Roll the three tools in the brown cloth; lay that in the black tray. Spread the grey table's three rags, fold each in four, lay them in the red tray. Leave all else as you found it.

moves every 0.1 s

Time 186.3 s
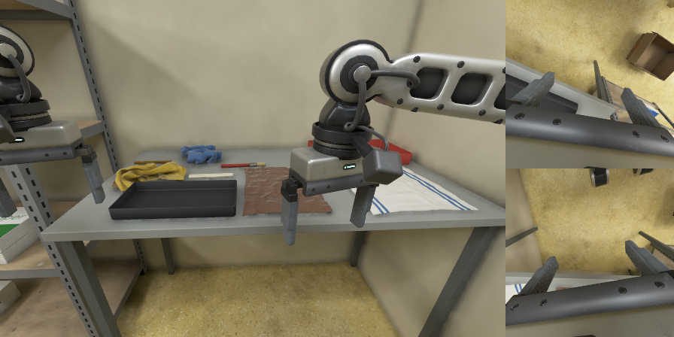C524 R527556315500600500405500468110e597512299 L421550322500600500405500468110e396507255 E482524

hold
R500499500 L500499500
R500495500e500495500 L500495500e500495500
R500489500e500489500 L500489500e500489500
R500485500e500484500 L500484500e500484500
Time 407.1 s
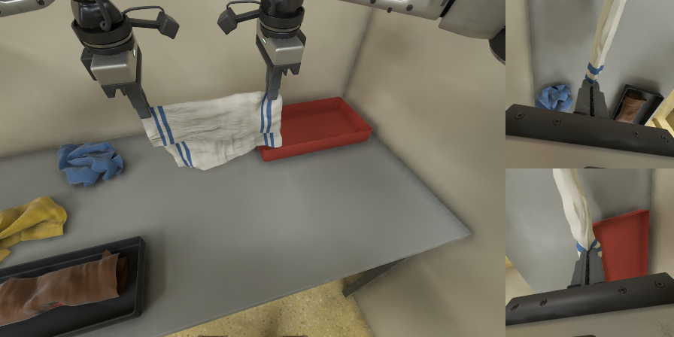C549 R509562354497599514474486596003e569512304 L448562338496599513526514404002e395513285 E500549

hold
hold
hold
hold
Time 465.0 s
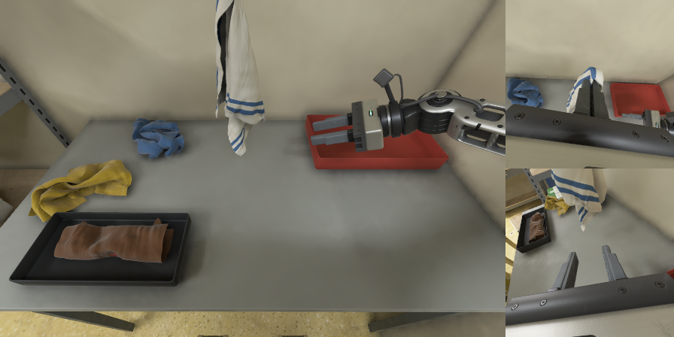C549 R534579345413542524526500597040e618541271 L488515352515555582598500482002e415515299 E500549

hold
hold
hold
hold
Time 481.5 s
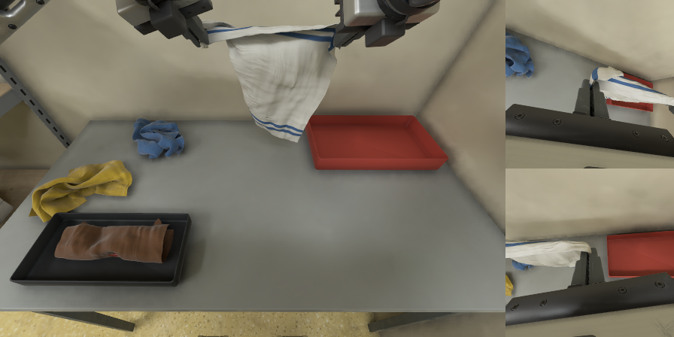C549 R538534355487564575598500517002e609504278 L477535355524572565595469499003e405528295 E500549

L498500500491492488500
R501500500 L498500501490492487500
L497499501490491487500
L497499501490491488500
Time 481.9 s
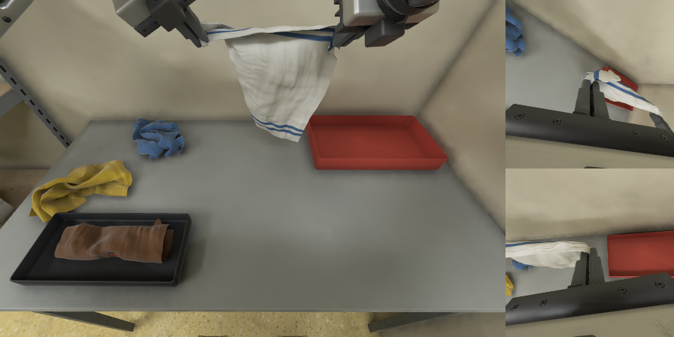C549 R538534355487564575598500517002e609504278 L477534355531575558587453514003e405530295 E500549

L498500500490491488500
L498500500490490488500
L497500501490490489500
L497500501490491489500
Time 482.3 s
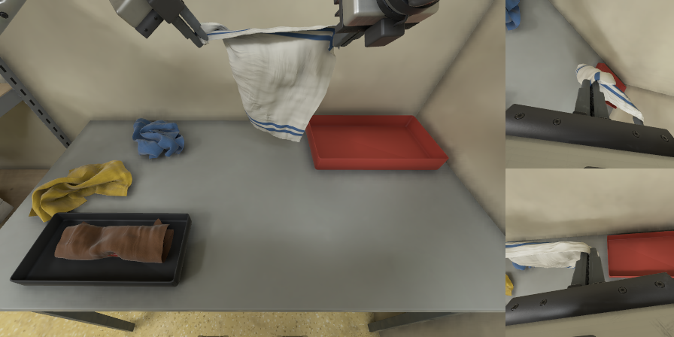C549 R538534355486564575598500518002e608504279 L477534355538577551575442532003e405532295 E500549

L497500501490491489500
L497500501490490490500
L497499500490490490500
L497500500490490490500
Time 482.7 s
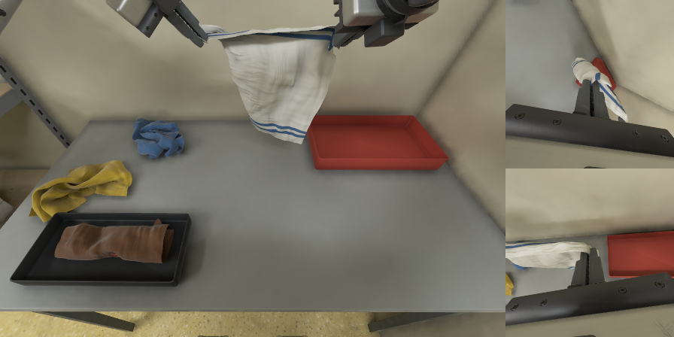C549 R538534355486564575598500518002e608504279 L477534355544577545561437549003e405533295 E500549

L496500501490489490500
L496500501489489490500
L496500501488489490500
L496500501488488490500
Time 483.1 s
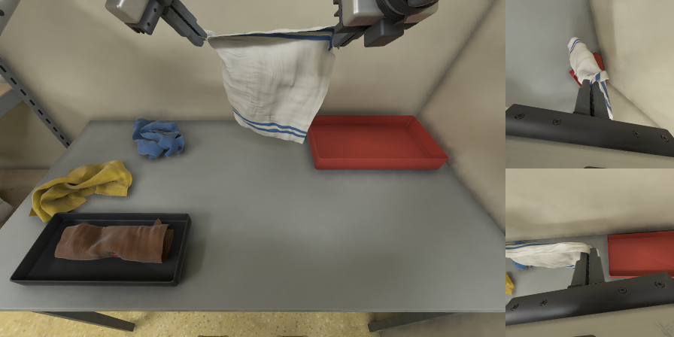C549 R538534355486564575598500518002e608504279 L477535355551577539543438566003e406535295 E500549

L496500501488488490500
L496500501488489490500e498500499
L496500501488489491500
L495500501489489492500
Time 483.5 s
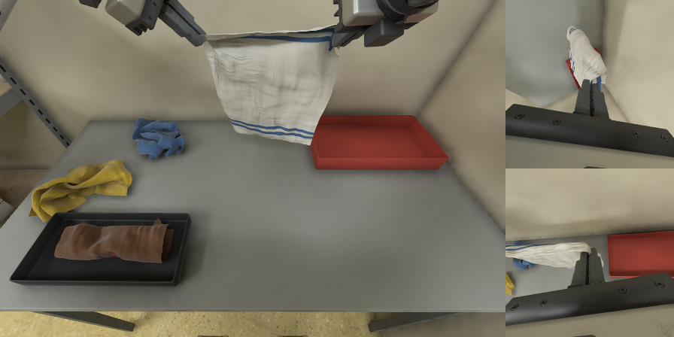C549 R538534355486564575598500518002e608504279 L477534355556575534523446581002e405536295 E500549

L496500500489489492500
L496500501489490493500
L496500501490491493500
L496500501490492494500
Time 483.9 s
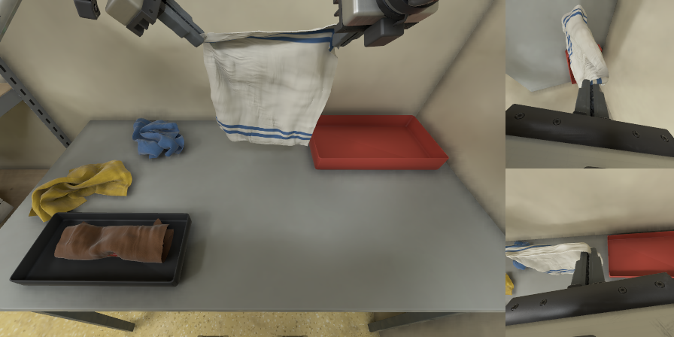C549 R538534355486564575598500518002e608504279 L477534355561573531507457590002e405537294 E500549

L495500501491492495500
L496500501492493496500
L496500501494494497500
hold
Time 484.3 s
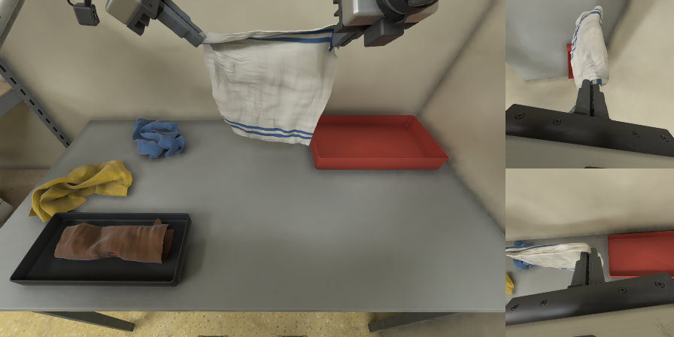C549 R538534355486564575598500518002e608504279 L476534355564572528497466594002e405538294 E500549

L496500501499498500500
hold
hold
hold
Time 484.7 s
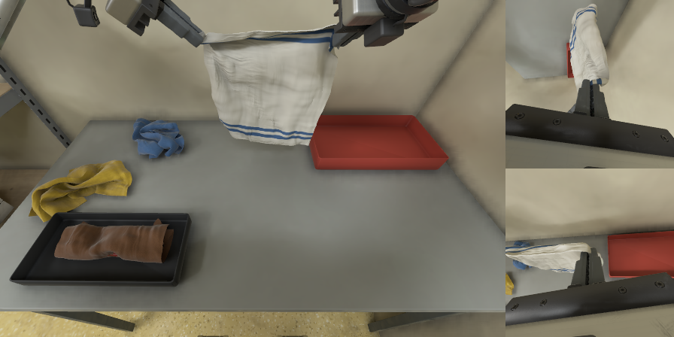C549 R538534355486564575598500518002e608504279 L476534355564571528497466594002e405538294 E500549

hold
hold
R502504511 L497504511502499502500
R501508522 L499508522504498502500
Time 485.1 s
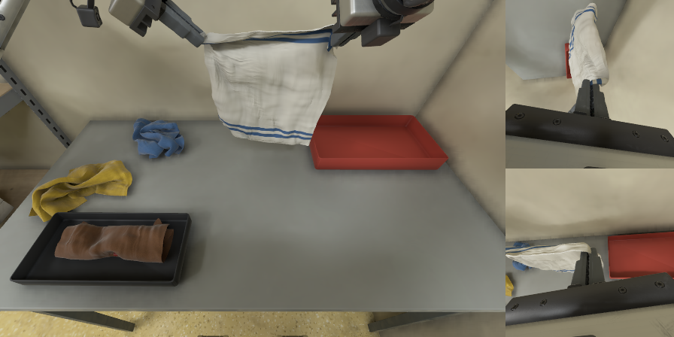C549 R537535358486564575598500518002e608504280 L477535358564571530497464593002e406539295 E500549

R501512530 L500512531505497502500
R500514532499501500500 L500514533506496502500
R500515527499500500500 L501515527506496502500
R499518520499500500500 L500517520504497502500
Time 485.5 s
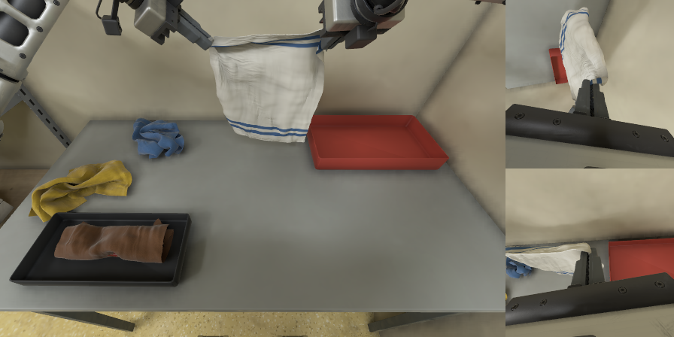C549 R537541369486566574598500518002e603507285 L478541369561570538494457590002e410540297 E500549

R500522509499500500500e496506506 L500522510502498503500
R501527500498500500500e499506503 L499527501501499503500
R501529494498500500500 L499529495
R501531492498501500500 L499529493500499502500
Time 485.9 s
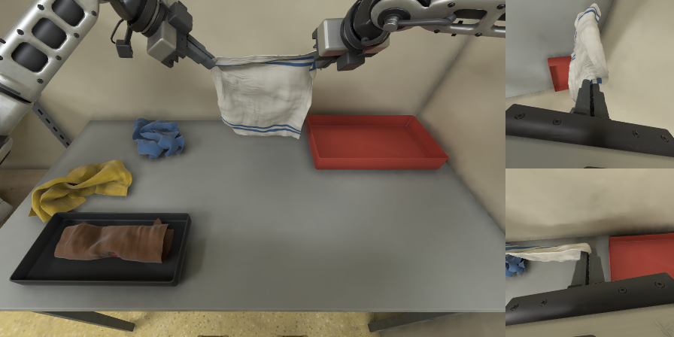C549 R537552369486567573598501518002e602510287 L478552370558571539494456590002e409545296 E500549

R501528489497501500500 L499527489500499503500
R501524485497500500500 L498524485499499503500
R500521479497500500500 L498521480499500503500e487508489
R501520475496500500500 L499519476498500503500e485506488
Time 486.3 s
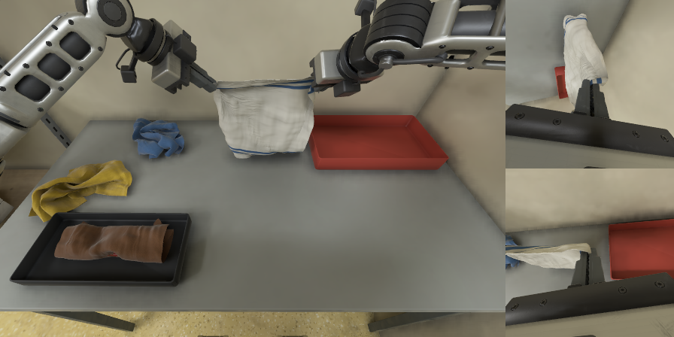C549 R537562362486570570598502518002e605514287 L477562363555574539495456590002e405550291 E500549

R501519472496500500500 L499519473498500503500
R501519470496500500500 L499519471497500503500
R500519470496500500500e507504494 L498518470497500503500
R500520470495500500500e507503494 L498519470498500503500
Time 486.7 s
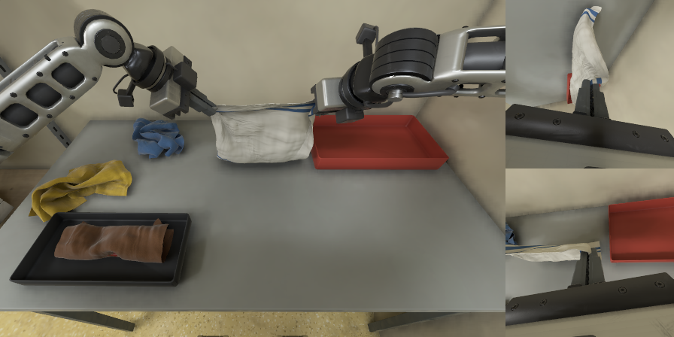C549 R537570350486574566598503518002e608516284 L477570350553577536497459591002e399553286 E500549

R501521471495500500500e505504495 L499521472498500503500
R501522471495500500500 L499522472498500503500
R501523471495500500500 L499522472498500504500
R501523471494500500500 L499523471498499504500
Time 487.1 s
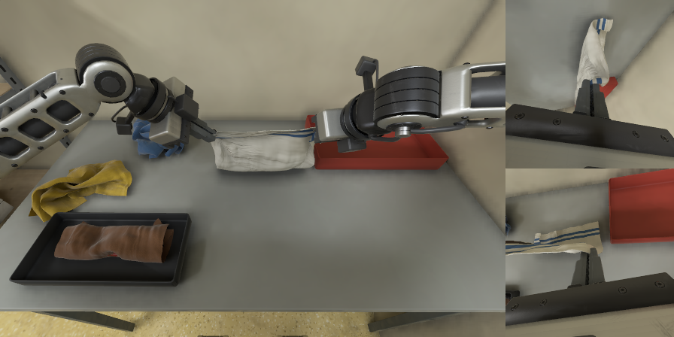C549 R537579339485579560598504519002e611518282 L478579339549580534499461592002e395556280 E500549

R501524471494500500500 L499523471497499504500
R500524471494500500500 L499523471497500504500
R500524470494500499500 L498523471498500505500
R501523470494500499500e502506499 L498524471498499505500
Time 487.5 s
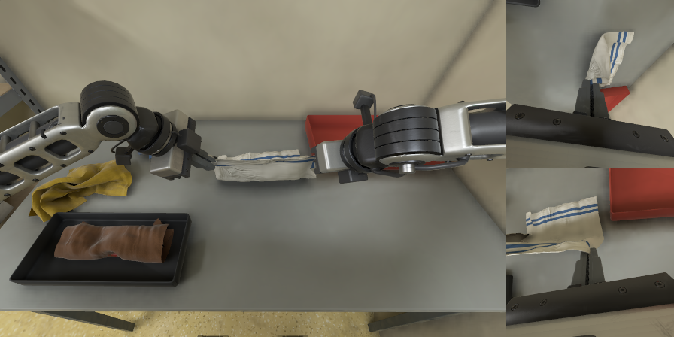C549 R537588327485583553598505519002e612523281 L477588326544584532501464593002e392559275 E500549

R501523470493500500500 L499523471498499505500
R501523470493500500500 L499523471497500505500
R501523470493500500500 L499523472497500506500
R501523471493500500500 L498522472498499506500
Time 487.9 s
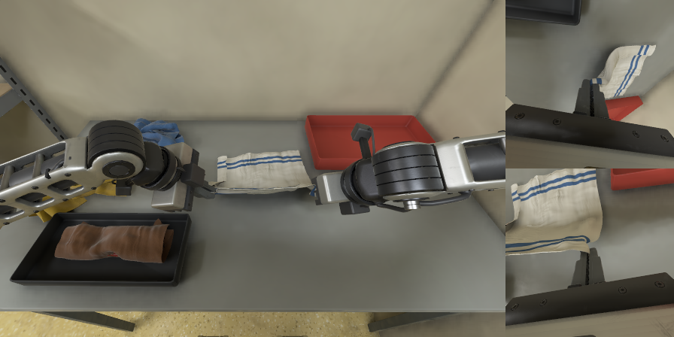C549 R537598314485588545598507519002e613527280 L478598315538588529503468595002e391562271 E500549

R500522470492500499500e499508502 L498522471498499507500
R500522470492500499500e497507504 L498522471497499508500
R501522471492500499500 L499522472497499508500
R501521471491500499500 L499521472497499508500
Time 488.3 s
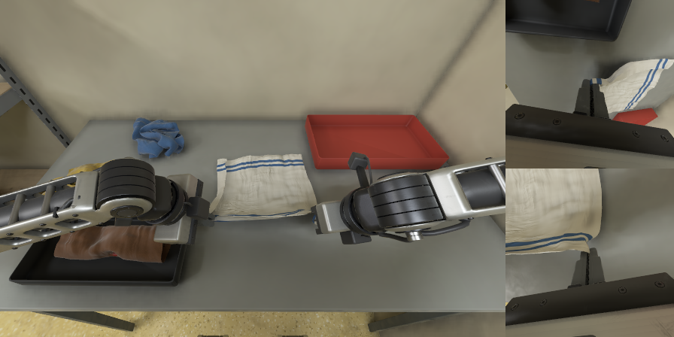C549 R537607303486593535598508519002e612530281 L477607303529592527504471596002e392566270 E500549

R501519472491500499500 L499520472497499507500
R500518473492500499500 L498519473497500507500
R500518473491500500500 L499518474496500506500
R501517473491499500500 L499517475495500506500
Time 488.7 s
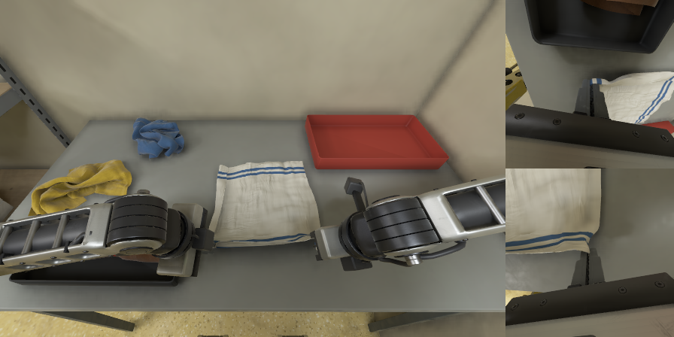C549 R536614292486596523598510518002e611535282 L477614292522595522506476597002e395571268 E500549

R501515476491499500500e497506501 L499515477495500505500
R501512481492500500500 L499512481496500504500
R501508489 L498508489497500502500
R501503495
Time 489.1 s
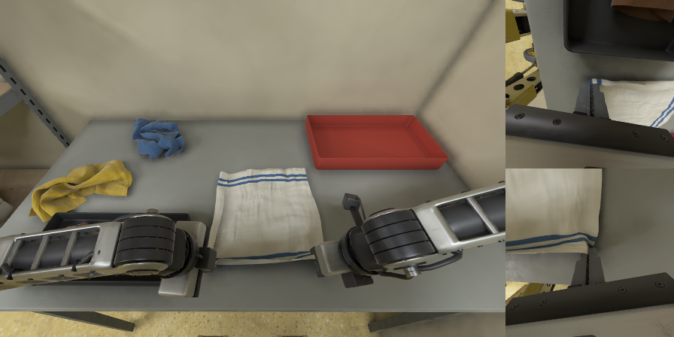C549 R536619285486598515598512518002e611537282 L477619285518597517507481598002e396574267 E500549

hold
R501500499 L499500500
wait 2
R501501496497500499500 L498500498498500502500
R501501494495500499500 L498501495495500503500
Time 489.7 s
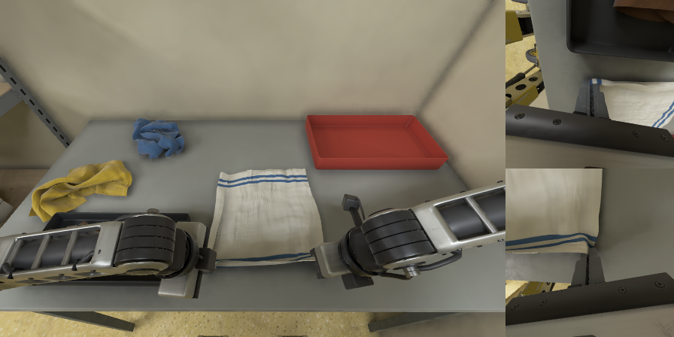C549 R537619284486598512598511518002e611537282 L477619284517597515508483598002e397574267 E500549

R501500493494500500500 L499501493494500503500
R501500492494500500510 L499500493494500503510
R501500493494500500508 L499500494495500504507
R501499495495500500512 L499499495495500503509
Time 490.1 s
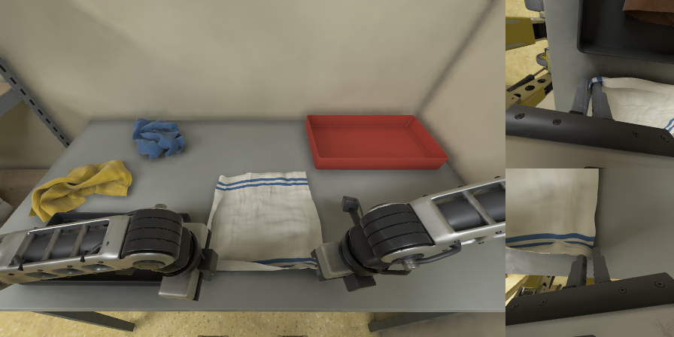C549 R537619281486599504598513517010e611537282 L477619281513599508508491599011e399575269 E500549

R501498496496500500500 L499498496496500503500
R501496497497499500512 L498496498496500503504
R502492500497498500500 L498493500496500503500
R504488502496496499500 L498488502495500503503
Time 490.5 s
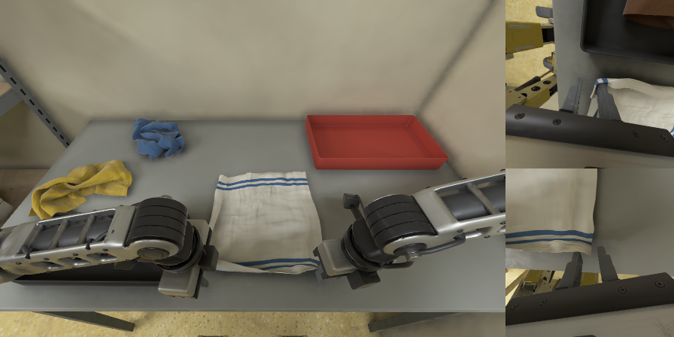C549 R538616281486599499597514518026e612535281 L476617281509600501509498600029e400575271 E500549

R505483504496494499500 L497483502494501503500
R506480506496492499504e502481498 L496480504494501503500e504486518
R507480506497490499500 L496480505496500503500e502480520
R507483507498489498500 L496482505497500503500e501479518
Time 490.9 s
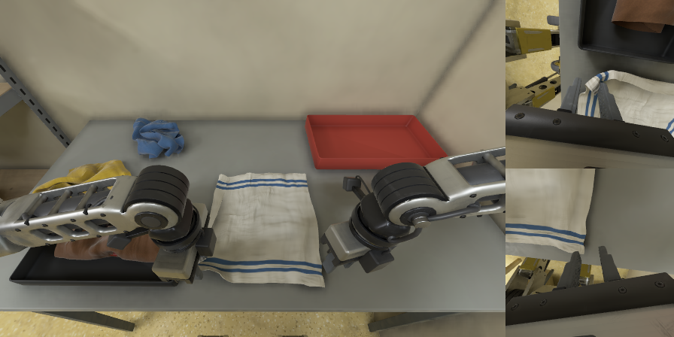C549 R540608283489599492594513530030e613528280 L475608283505600494509505599029e402569278 E500549

R507488507500489498500 L496486506498500502500e499482513
R506491508501489499500 L496490507499500502503e498486509
R506493510502488499500 L496492509500499501500e498490505
R507494511502487499503 L496492511501499501500
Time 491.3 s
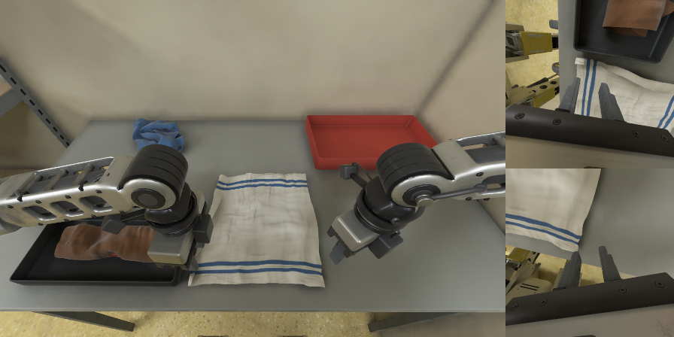C549 R543604287492599492588511546030e614524279 L473604286502600493508507599032e401563282 E500549

R507495512502485499500 L495492513
R507494513503484499500 L495492513502499501500
R507495513503484499500 L495494514
R507495513503484499500 L495494515502499501500e496488504
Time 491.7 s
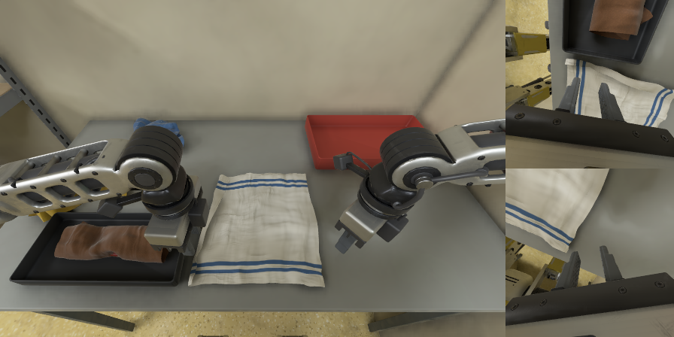C549 R546602292495600494575508565033e614522278 L471601292501600495507505600032e400560283 E500549

R507496513503484499500 L495494515502499501500e495484505
R507496513503485498500 L495494514e496486504
R507497512502485498500 L495495513501499500500
R506497512502486499500 L495496513502498500500
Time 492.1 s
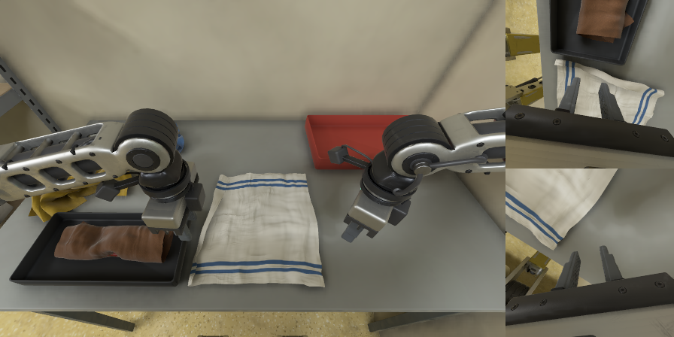C549 R549601298498600497559503581033e614521278 L469598297501600498505502600032e399555284 E500549

R505497511502487499500 L496496512
R505497510502488499500 L497496511501499500500
R504498508502490499500 L497497509501499501500
R503498506501493499500 L498498507
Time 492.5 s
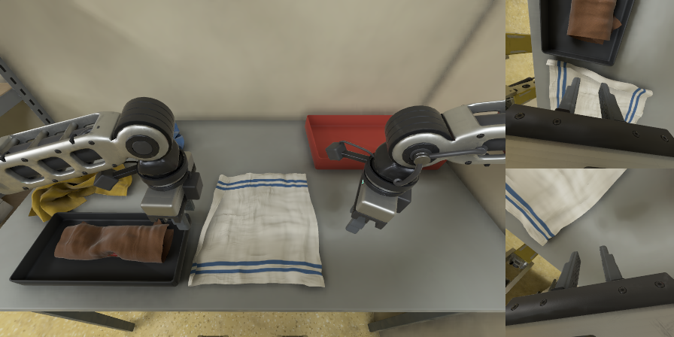C549 R551599302499600500545500589033e615520277 L467597302500600499504501600032e398554285 E500549

R502499504500496499500 L499498504501500500500
hold
R500500500
hold
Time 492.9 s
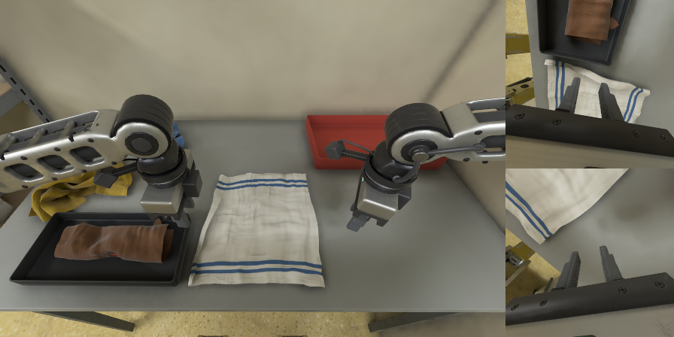C549 R551599302500600500543500590033e614520278 L467597303500600500504500600032e398553285 E500549

R499501500501499500500 L501501501500500500513
R494504504501496500500 L505505504
R488509508500492500500 L511509508500499500517
R484512512499489500500e481500521 L516512513
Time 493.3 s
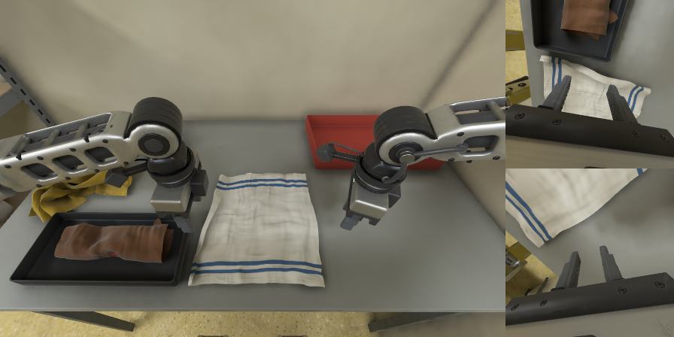C549 R548602305500600500535500594033e612520281 L470599305500600500503500600059e400554286 E500549

R481514513500487500497 L518514515500498500514
R480515513500486500500 L519516515
R480516513500486500500 L519516515500498500506
R483517512500488500500 L517517513
